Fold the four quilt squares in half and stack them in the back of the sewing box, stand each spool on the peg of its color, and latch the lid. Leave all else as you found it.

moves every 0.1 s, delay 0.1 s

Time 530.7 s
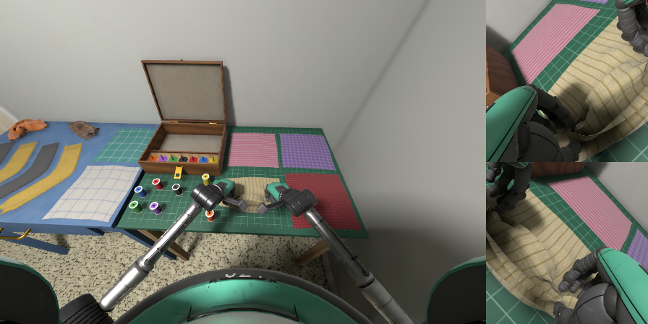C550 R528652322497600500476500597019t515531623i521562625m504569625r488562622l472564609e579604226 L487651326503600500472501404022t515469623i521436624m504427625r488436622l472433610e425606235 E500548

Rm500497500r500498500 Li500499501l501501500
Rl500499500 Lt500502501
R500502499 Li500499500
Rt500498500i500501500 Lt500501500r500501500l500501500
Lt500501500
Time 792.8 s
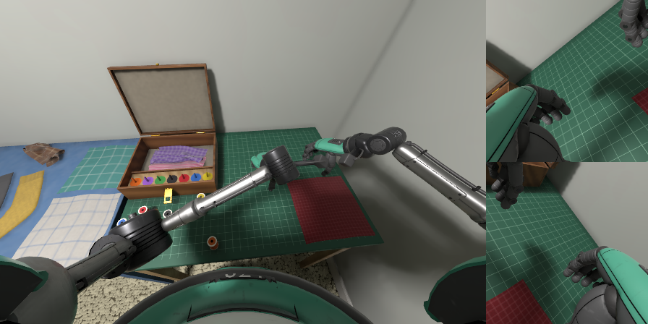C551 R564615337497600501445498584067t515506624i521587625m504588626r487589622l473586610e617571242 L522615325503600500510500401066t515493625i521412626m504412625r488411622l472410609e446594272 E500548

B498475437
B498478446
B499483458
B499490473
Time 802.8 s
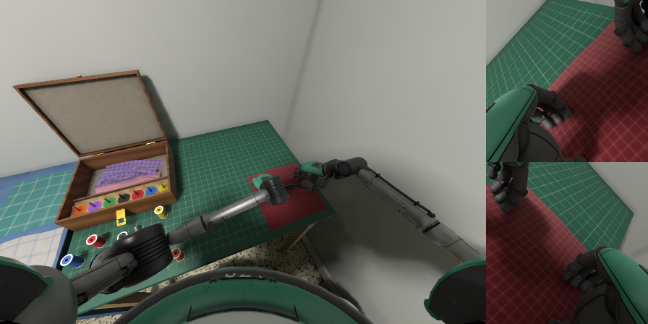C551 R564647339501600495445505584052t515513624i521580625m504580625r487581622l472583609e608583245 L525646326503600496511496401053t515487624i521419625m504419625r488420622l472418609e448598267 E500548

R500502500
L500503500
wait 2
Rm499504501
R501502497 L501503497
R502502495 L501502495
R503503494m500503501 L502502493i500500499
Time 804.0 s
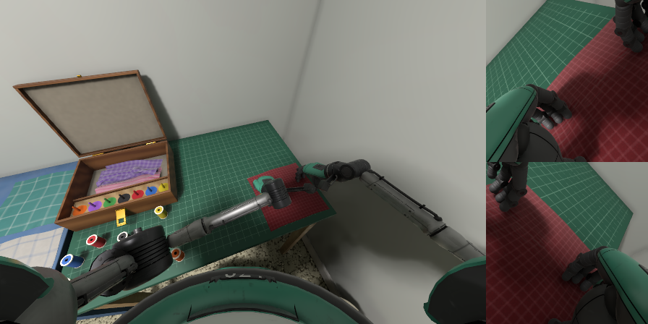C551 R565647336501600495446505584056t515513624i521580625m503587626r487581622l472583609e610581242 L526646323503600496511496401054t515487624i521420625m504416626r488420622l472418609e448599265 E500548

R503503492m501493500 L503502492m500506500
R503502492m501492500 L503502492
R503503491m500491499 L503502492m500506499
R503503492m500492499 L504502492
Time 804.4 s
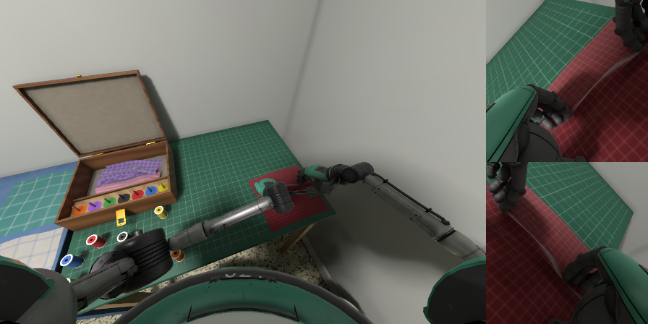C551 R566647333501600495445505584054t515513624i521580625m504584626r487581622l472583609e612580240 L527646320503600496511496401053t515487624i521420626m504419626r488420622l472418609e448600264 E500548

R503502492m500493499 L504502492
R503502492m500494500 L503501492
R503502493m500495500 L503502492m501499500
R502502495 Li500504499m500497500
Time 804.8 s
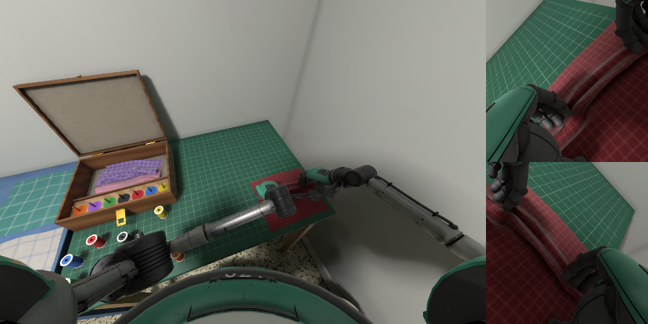C551 R567647330501600495445505584052t515513624i521580625m504579625r487581622l472583609e613578238 L528646318503600496511496401052t515487624i521417626m504423625r488420622l472418609e448600263 E500548

Rm500497500
Li500506500m500498501
Rm500498500 L501501498i500504500m500498501
hold
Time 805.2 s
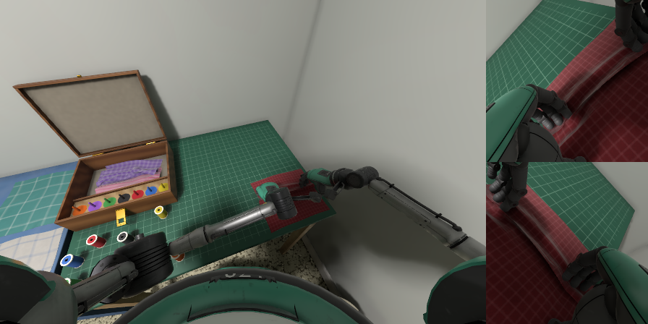C551 R567647330501600495445505584052t515513624i521580625m504579625r487581622l472583609e613578238 L528646317503600496511496401052t515487624i521419625m504421625r488420622l472418609e449600262 E500548

Lm500498501
Rm500499500
Li500501500m501498501
Rm500499500
Rt500505500i500495500m500494500r500495500l500494500 Lt500495500i500505500m500504500r500505500l500505500
R500502499m500495500 L501501500m500505500
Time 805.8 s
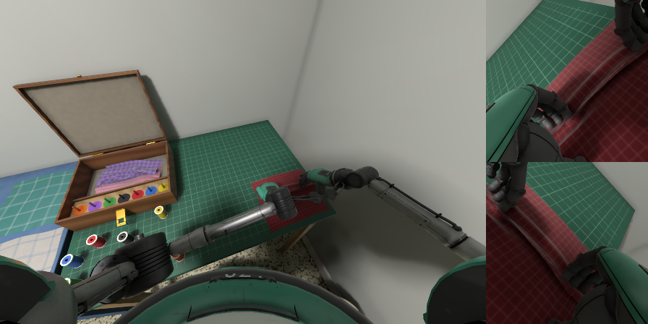C551 R567647330501600495445505584052t515513624i521580625m504579625r487581622l472582609e613578238 L528646317502600496511496401051t515487624i521421625m504420625r488420622l472418609e449600262 E500548

R500502500t500505500i500495500r500495500l500494500 Lt500495500i500505500r500505500l501505500
R500502500t500504500i500495500m500495500r500495500l500496500 L501501500t500496500i500505500m500505500r500504500l501504500
R500502500t500504500l500498500 L500501500t500496500m500505500
Rm500496500 Lt500498500i500501500m500501500r500504500l500504500
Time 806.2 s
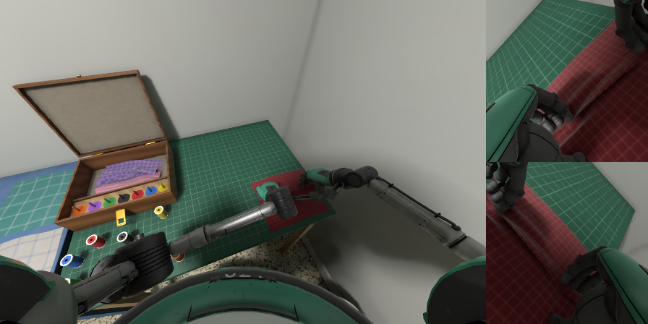C551 R567647330501600495445505584041t515519624i521574625m504576625r488574622l472575609e613579238 L528646317503600496511496401040t515481624i521426625m504425625r488426622l473424609e449600263 E500548

R500502500t501506499i500497499m500497499r500496500l500496500 L500501500t501488498i499506499m500503499r500505500l500504500
Rt500500501i500499500m500498500r500500499l500499500 Lt500499500i500501500m500501500r500501500l500501500
R501502500t500504500i500497500m500498500r500497500l500497500 Lt501491498i500506499m500503499r500503500l500503500
Rt501512498i500493499m500496499r500497500l500497500 L500501500t500505501i500499501m500501501r500497500l500498500
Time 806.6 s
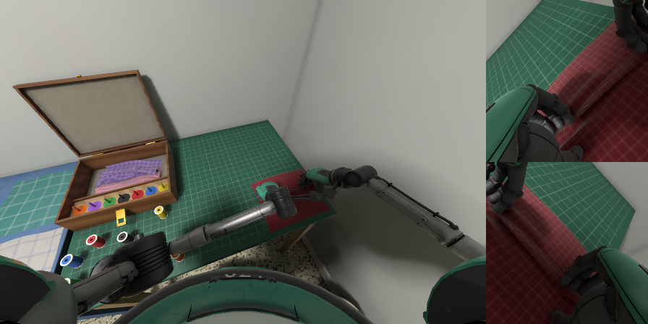C551 R567647330501600494445505584035t515522624i521571625m504574625r488571621l472573609e613579239 L528646317503600496511495401032t515475624i521429625m504427625r488430622l473428609e448600263 E500548

Rt500501500i500501500m499500500r500501500l500501500
Rt500496500m500498500r500503500l500503500 Ll500497500
Rt499492501i500506501m500498501
Li500498500
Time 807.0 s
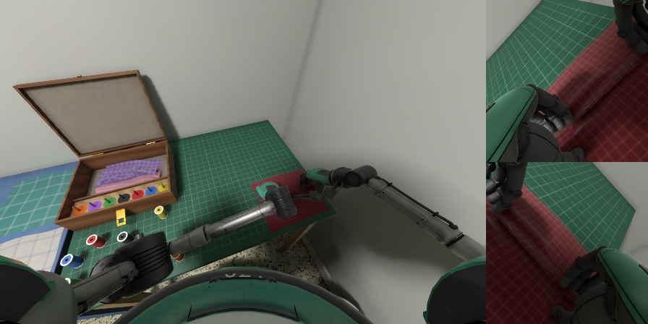C551 R567647331501600494445505584032t515524624i521570625m504574625r488572622l472573609e613579239 L528646317503600496511495401034t515478625i521429626m504428625r488428622l473426609e449600263 E500548

R500502500i500503501 Li500497500
R501503499500500501500m499497500 L500502500501500501500
R501503499501500502500 L500502500503500501500
R501503499503500502500i500502500 L500502499504500501500
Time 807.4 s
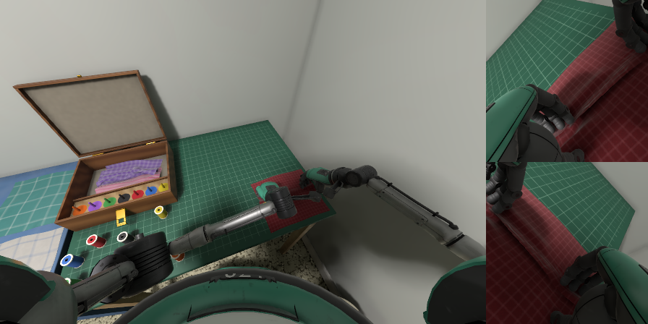C551 R567647331500600495445504584035t515522624i521572626m504572625r488572622l472574609e613579238 L528646317502600497511497401035t515478625i521429625m504428625r488427622l473426609e448600263 E500548

R501503499504500502500m500498500 L500502499504500500500
R501502499503501502500 L500502500503500500500
R501502499
Ri500499500
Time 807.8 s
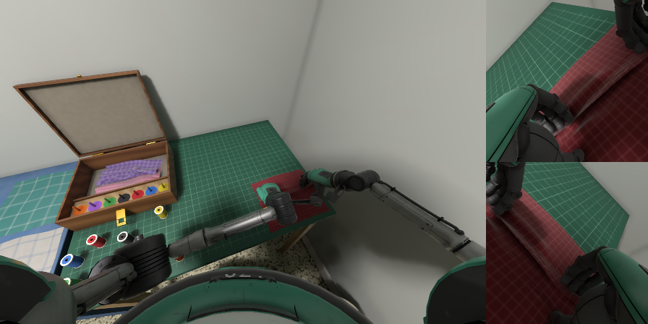C551 R567647331497600500445498584035t515522624i521573626m504571625r488572622l472574609e614578236 L528646317502600502510502401036t515479625i521427626m504428626r488427622l473426609e448601262 E500548

Ri500498500m500501500
hold
Rt500499501 Lt500499500i499500500
hold
Li500501500
R500502500
hold
Rt500498500 Li500501499
Li500501500
Lm500500499
Lt500500499i500499500l500499500
R500501500t500492500i500506500m500506500r500506500l500506500 L500500500t500506500i500494500m500494500r500494500l500494500
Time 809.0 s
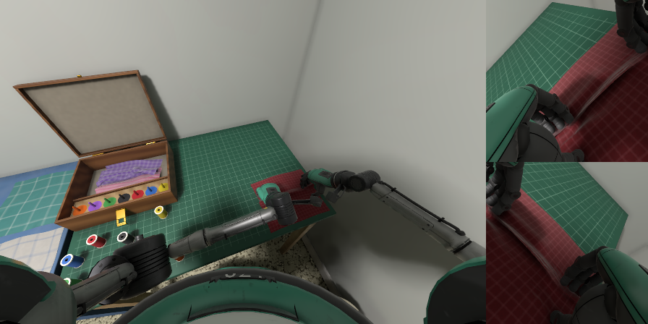C551 R567647331497600500446498584034t515522624i521572626m504572625r488572622l472574609e614578236 L528646317502600502511502401035t515479624i521428625m504428625r488427622l473426609e448601262 E500548

R500499500t500490500 L500499500t500507500i500493500
R500497500499499500500t500489500 L500496501t500506500i500493500
R500494500t500494500 L499494501t500502500i500498500
R499494501499500499500t500501500 L499494502499500500500
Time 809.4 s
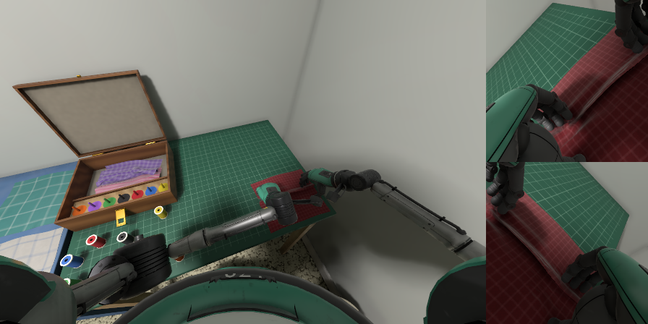C551 R567646330497600499445499584050t515512624i521578626m504577625r487578622l472580609e614577236 L528645317502600502511502401048t515485624i521421625m504422625r488422622l472420609e448601262 E500548

R499495502499500499500t500503500 L499495502498499500500i500502500
R498497504t500503500 L499496504
R498499506499500499500t500502500 L498498506499500500500
R497499508 L497500508
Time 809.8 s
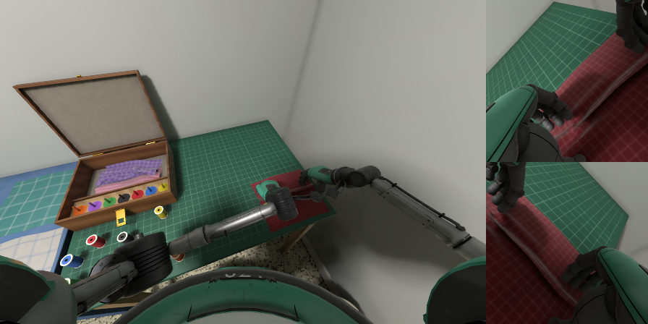C551 R566645332499600498445501584048t515515624i521578626m504578625r487578622l472580609e613578238 L527643319502600500511500401047t515485624i521422625m504422625r488422622l472420609e448600263 E500548

R496499509499500500500 L497500509499500499500
R497500507499499500500 L497500508
R498501504499500500500 L498501505499500500500
R499502503 L499502503499500500500
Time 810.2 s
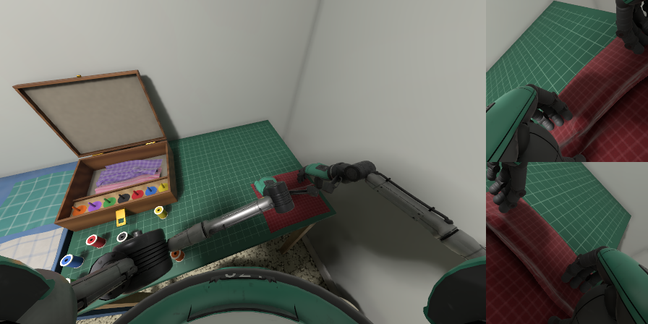C551 R565645335499600496445503583047t515515624i521578626m504578625r487578622l472580609e611580241 L526644322502600498511498401047t515485624i521422625m504422625r488422622l472420609e448599264 E500548

R499504501 L500504501
R500505500 L500505500
R500504500 L500504500
R500503500 L500502500
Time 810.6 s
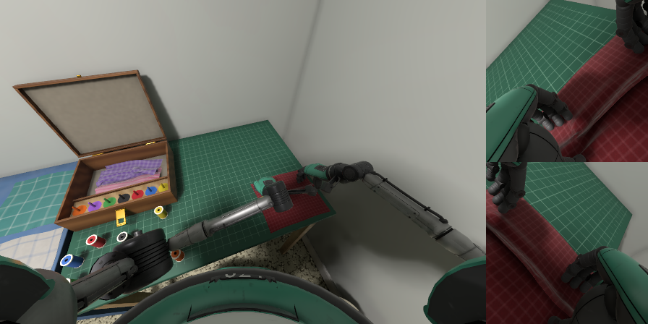C551 R565647335499600496445503584047t515515624i521578626m504578625r487578622l472580609e610581242 L526646322502600498511498401047t515485624i521422625m504422625r488422622l472420609e448600264 E500548

Lt500499500
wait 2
Rm500501500 L500501500
hold
R499501500 L500502500
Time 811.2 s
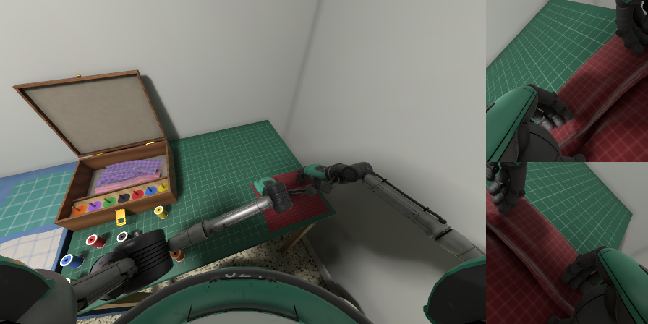C551 R565647335499600496445503584047t515515624i521578626m504578625r487578622l472580609e610581242 L526646322503600498511498401047t515484624i521422625m504422625r488422622l472420609e448600264 E500548

R499502500
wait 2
R500502500 L500502500
hold
Li500499500
R500503499m501502501
hold
Ri501501500 Lm500499501
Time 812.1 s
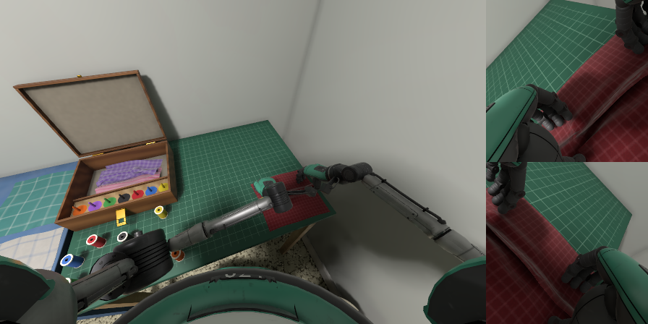C551 R565647336499600497445502584047t515515624i521577625m504577625r487578622l472580609e610581242 L526646323503600499511498401047t515484624i521422625m504422625r488422622l472420609e448600264 E500548

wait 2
Ri500501500 L500502499
R500502497m500503502 L500502497
R501502495 L501502496
R502503494 L502502495
R502503493 L502503494
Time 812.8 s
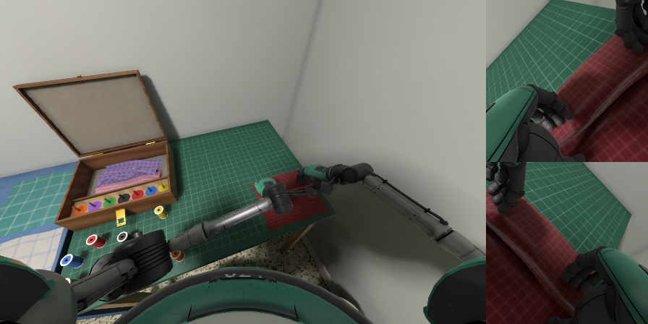C551 R565647335499600497445502584048t515515624i521578625m504580626r487578622l472580609e611581240 L526646322502600499511499401048t515484624i521422625m504420626r488422622l472420609e448600263 E500548

R502503493 L503502493
R502503493m501497500 L503502493m501505500
R502503492m501495499 L503502493m501506499
R502503493498499499500m501493499 L503502493m501507499
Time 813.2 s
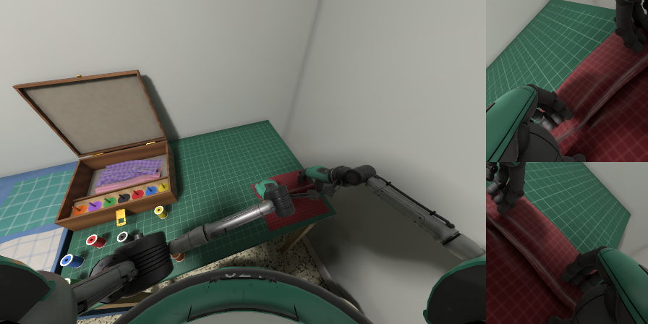C551 R566647333499600497445501584050t515515624i521578625m504584627r487578622l472580609e612579239 L527646320502600499511499401049t515484624i521422625m504417626r488422622l472420609e449600262 E500548

R502503495m501492499 Lm501507499
Rm500492499 Lm501506499
Rm500493499
Li500501500m500504500
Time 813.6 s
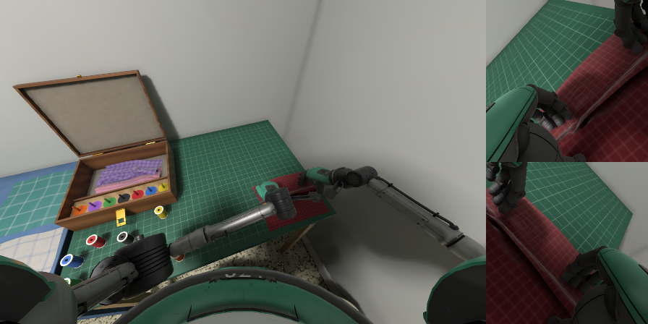C551 R567647331499600497445502583048t515516624i521578625m505579626r487578622l472580609e613579238 L527646318502600499511498401047t515484624i521422625m505423625r488422622l472420609e449600262 E500548

Rm500496499 Lm499499500
Lm499497501
Rm500497500
Ri500499500m500501501
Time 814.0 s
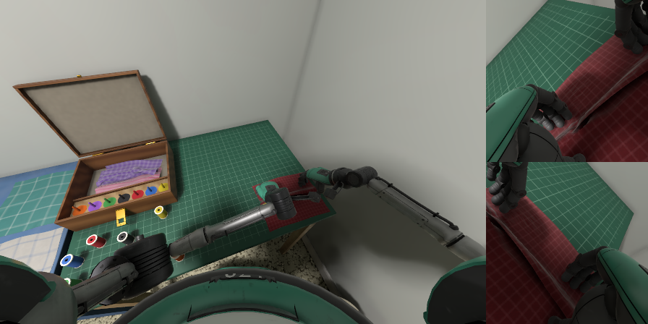C551 R567647331499600496445503583046t515516624i521579625m504574624r487578622l472580609e613579239 L528646318503600499511498401046t515484624i521421625m504424625r488422622l472420609e449601262 E500548

Rm500503501 Li501502500m500498500
Rt500504500i500496500m500497500r500496500l500495500 Lt500496500i500504500m500503500r500504500l500504500
Rt500509500i500490500m500496500r500495500l500494500 L500501500500500500500t500495500i500509500m500504500r500505500l500505500
R500502499500500500500t500505500i500489500r500495500l500494500 Lt500495500i500511500m500504500r500505500
R501502499500500501500t500504500i500494500m500496501r500495500l501495500 Lt500496500i500505500m500505500r500505500l500505500
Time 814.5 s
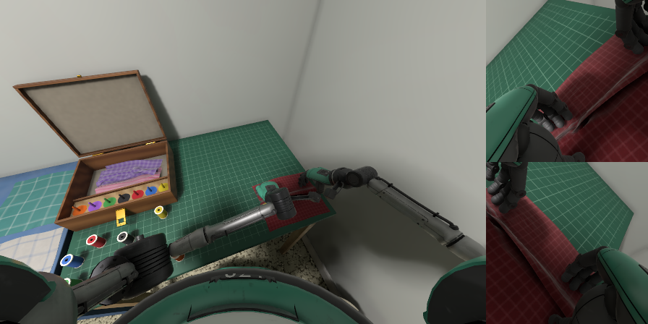C551 R567647331499600496445503583040t515519624i521577626m504573625r488575622l472576609e613579238 L528646318503600499511499401041t515481624i521423626m504426625r488425622l472423609e449601262 E500548

Rt500504500i500494500m500497501r500495500 L500502498501500500500t500496500i500506500m500504500r500505500l500505500
Rt500501500i500497499m499500500r500494500l500495500 Lt500496500r500504500
Rt500506499i499495499m500498499r500493500l500495500 L500501499t500499500i500503499m499500500r500505500l500505500
R501502499t500502500i500499500m500497500r500499500l500501500 Lt500494499i500507499m500501500r500506500l500505500
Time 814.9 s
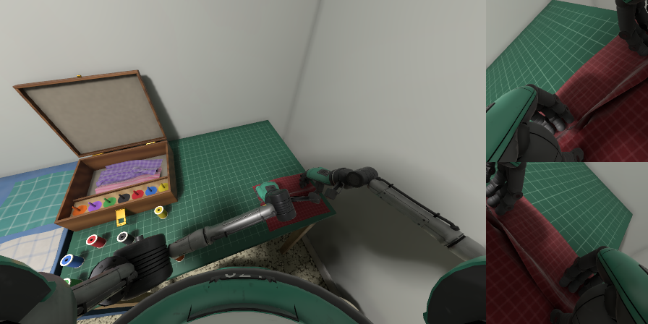C551 R566647331498600497444501583031t515524624i521569625m504571625r488568622l472569609e613579238 L528646318503600501512500401031t515476624i521428626m504431625r488431622l472429609e448601262 E500548

Rt500503500i500498500m500498500r500497500l500497500 Lt500501500i500502499m500499500r500501500l501500500
Rt500506498i500496499m500497499 Lt500496499i500504499m500501500r500502500l500502500
Rt500499500i500501500m500498500r500503500l500502500 L500502499t500493499i500506499m500502500r500502500l500502500
R501502499i500502500m500498500r500504500l500504500 Lt501490498i500507499m500503500
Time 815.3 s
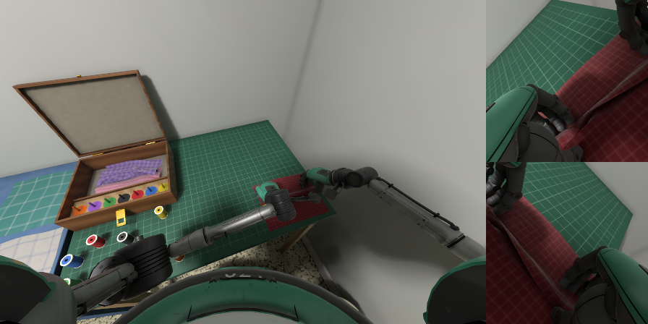C551 R566647331498600497444502583025t516528624i521566625m504570625r488564622l472567609e613579238 L527646318503600500511500401028t515474624i521431625m504431625r488434622l473432609e448601262 E500548

Rm500498500 L500501499
R501502499m500497500 Lm500504500r500502500l500502500
Lt500501501l500502500
Lt499504502i500499501m500503500r500502500l500502500
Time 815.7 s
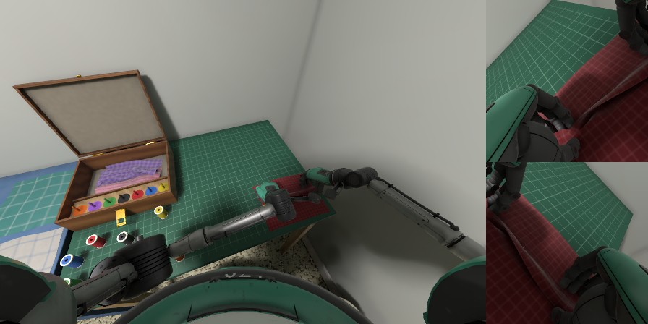C551 R566647331498600497445501583027t515526624i521568625m504569625r487568622l472570609e613579238 L527646318503600500511500401016t516467623i521437624m504433625r488438622l472436609e448601262 E500548

Lt499504501l500502500
Lr500502500l500502500
Rm500497500 Lt500501500m500503500l500502500
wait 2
Lt500505501i500496500m500499500r500493500l501493500
R501502499500500500500m499497500
R501503498501500500500 Lr500493500l500493500
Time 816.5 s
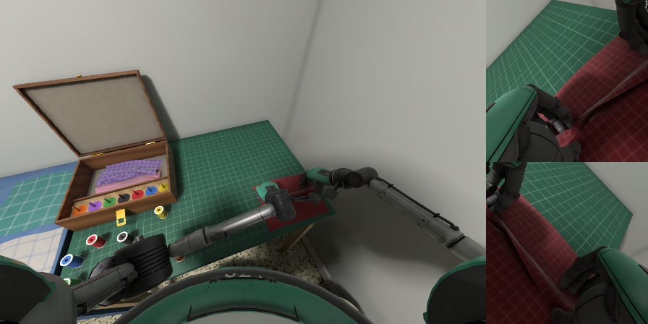C551 R566647331498600497444501583027t515526624i521568625m504568625r487568622l472570609e613579238 L527646318503600500511500401023t515471624i521434625m504433625r488437622l473435609e448601262 E500548

R501500500500500500500m500497500 L500500500500500500500t500502500m500499500l500496500
hold
hold
R500500500
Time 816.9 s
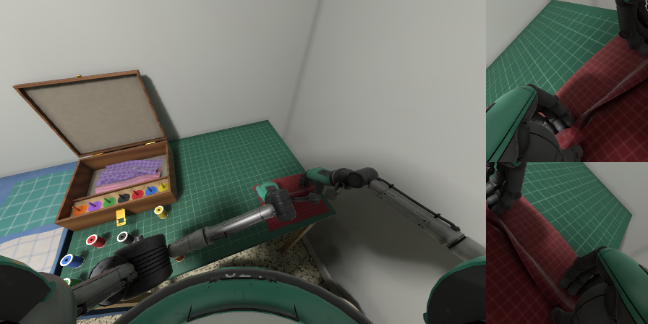C551 R566647331498600498444501583026t515526624i521568625m504566625r487568622l472570609e613579238 L527646318502600500511500401026t515474624i521432625m504432625r488432622l473430609e448601262 E500548

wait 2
R500501500m500500499
R500502500501500501500 L500501500
R500502499502500502500m500501500
L500502500
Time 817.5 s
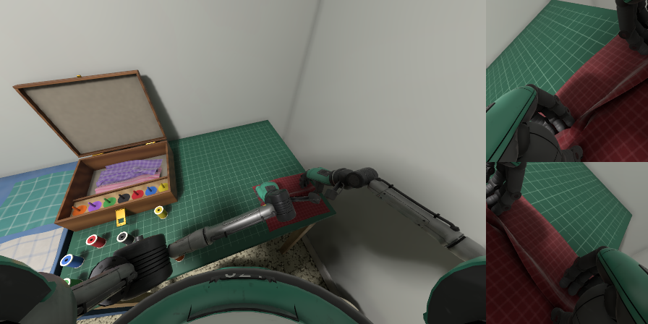C551 R566647331497600499444499583026t515525624i521568625m504566625r487568622l472570609e613579237 L527646318503600500511500401026t515474624i521433625m504432625r488432622l473430609e448601262 E500548

Rm500502500
Rm500501500
hold
Lt500501500m501500501
hold
L500501500i500499501
R500501500 Lm500499501
L501502500
Rt500500501 Li500499500
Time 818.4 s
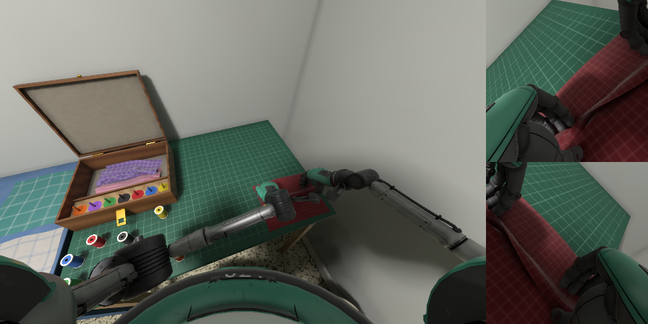C551 R566647331496600499444499583027t515526624i521568625m504568625r487568622l472570609e613579237 L527646319503600501511500401027t515475624i521433626m504433625r488432622l473430609e448601262 E500548

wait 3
Rt500507499i500496500m500496500r500494500l500495500 Lt500495500i500505500m500505500r500505500l500505500
L500501500
Ri500496500m500496500r500494500l500495500 Li500506500m500505500r500505500l500505500
R500501501t500501499i500496500m500496500r500494500l500495500 Lt500496500i500506500m500506500r500505500l500505500
